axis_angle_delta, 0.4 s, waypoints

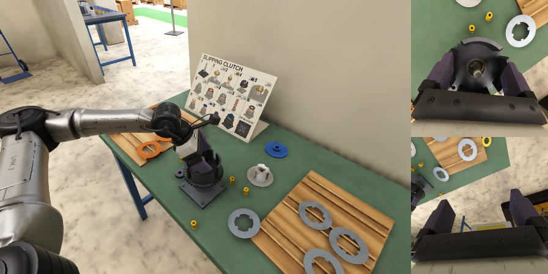R 533 0 437, 0 0 -100, 0 -100 0, 94. L 421 441 158, 48 -29 -83, -51 -86 0, 81. Base. Camera 203 72 613, 39 65 -65, 86 -52 0

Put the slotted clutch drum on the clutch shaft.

right position: 0.1 0.1 0.0
left position: -0.1 0.1 -2.0; rotation: 0.00 0.00 -1.00 0.5; gripper: 9.4
base: 0.0 0.0 0.0
